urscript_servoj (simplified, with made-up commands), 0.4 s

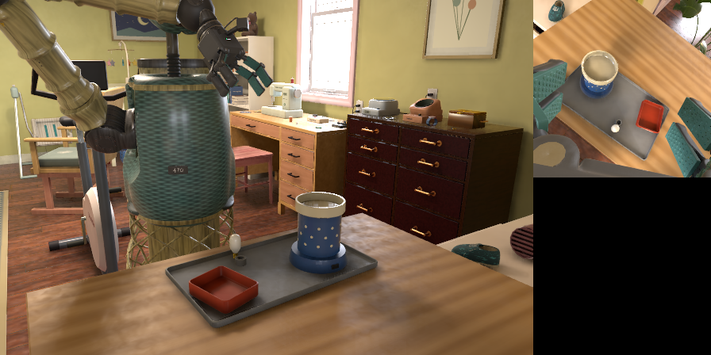R joints 144 24 75 117 102 49 53, 580 173 383, 52 45 -72, 69 -72 5, 112. Torso joints 458. Camera 1493 42 443, -95 18 -27, 18 98 0
servoj([2.5202, 0.4133, 1.3010, 2.0457, 1.7840, 0.8508, 0.9313])
rq_move(0)
set_torso([0.458])

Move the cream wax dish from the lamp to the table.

servoj([2.5172, 0.3986, 1.2966, 2.0393, 1.7816, 0.8507, 0.9444])
rq_move(91)
